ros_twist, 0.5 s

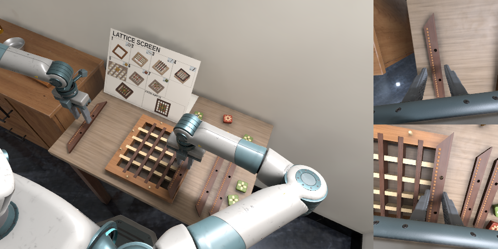R 467 -179 61, 0 0 -100, 0 -100 0, 31. L 468 297 58, 0 0 -100, 6 -100 0, 45. Base. Camera 98 -303 940, 51 18 -84, 41 -91 5

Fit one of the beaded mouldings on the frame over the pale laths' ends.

right_twist: {linear: {x: 0.001, y: -0.006, z: -0.017}, angular: {x: 0.01, y: 0.00, z: 0.00}}
right_gripper: {position: 0.000}
left_twist: {linear: {x: 0.000, y: 0.000, z: 0.000}, angular: {x: 0.00, y: 0.00, z: 0.00}}
left_gripper: {position: 0.045}
cmd_vel: {linear: {x: 0.000, y: 0.000}, angular: {z: 0.000}}
